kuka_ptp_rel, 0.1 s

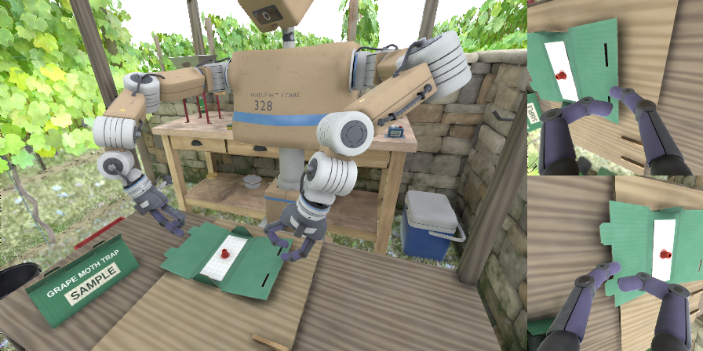R joints 91 18 -116 54 -61 39 46, 458 -185 59, -19 38 -90, 10 92 37, 0, tips 0 1 146, 0 11 108. L joints 97 19 -121 77 -43 25 66, 458 120 69, -4 -38 -92, -1 93 -38, 0, tips 0 0 146, 0 -11 108. Torso joints 546. Base. Camera 849 259 469, -82 -37 -43, -39 92 -6

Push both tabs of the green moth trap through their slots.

R: PTP_REL {A1 -1.46, A2 0.05, A3 -0.83, A4 -3.04, A5 1.21, A6 3.74, A7 -1.21}
L: PTP_REL {A1 -1.66, A2 1.71, A3 0.43, A4 -0.82, A5 1.96, A6 1.42, A7 -1.67}
